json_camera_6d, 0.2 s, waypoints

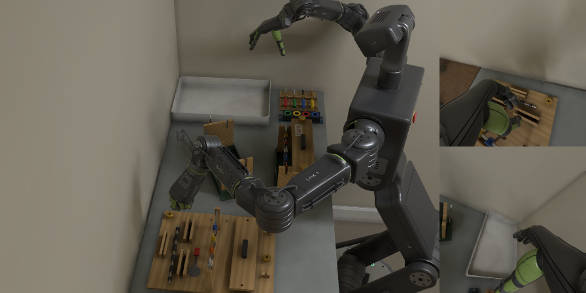R 171 -346 1972, 1 74 67, -92 -25 30, 96, tips 15 -12 123, 21 106 124, 4 106 125, -13 107 122, -28 104 102. L -107 162 1666, 7 54 84, 72 -61 33, 19, tips 15 -30 124, 24 -64 126, 7 -64 125, -10 -40 66, -22 -39 59. Base. Camera 1390, -1 -74 -67
{"right": {"position": [0.171, -0.346, 1.972], "rotation": [-0.392, 0.617, -0.682, -0.920, -0.254, 0.299], "gripper": 0.096, "thumb": [0.015, -0.012, 0.123], "index": [0.021, 0.106, 0.124], "middle": [0.004, 0.106, 0.125], "ring": [-0.013, 0.107, 0.122], "little": [-0.028, 0.104, 0.102]}, "left": {"position": [-0.107, 0.162, 1.666], "rotation": [-0.686, -0.586, 0.431, 0.725, -0.606, 0.328], "gripper": 0.019, "thumb": [0.015, -0.030, 0.124], "index": [0.024, -0.064, 0.126], "middle": [0.007, -0.064, 0.125], "ring": [-0.010, -0.040, 0.066], "little": [-0.022, -0.039, 0.059]}, "base": [0.000, 0.000, 0.000]}

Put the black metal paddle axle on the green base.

{"right": {"position": [0.171, -0.346, 1.972], "rotation": [-0.400, 0.614, -0.681, -0.917, -0.261, 0.303], "gripper": 0.096, "thumb": [0.015, -0.012, 0.123], "index": [0.021, 0.106, 0.124], "middle": [0.004, 0.106, 0.125], "ring": [-0.013, 0.107, 0.122], "little": [-0.028, 0.104, 0.102]}, "left": {"position": [-0.132, 0.233, 1.601], "rotation": [-0.951, -0.241, 0.196, 0.308, -0.813, 0.494], "gripper": 0.019, "thumb": [0.015, -0.030, 0.124], "index": [0.024, -0.064, 0.126], "middle": [0.007, -0.065, 0.125], "ring": [-0.010, -0.040, 0.066], "little": [-0.022, -0.039, 0.060]}, "base": [0.000, 0.000, -0.001]}
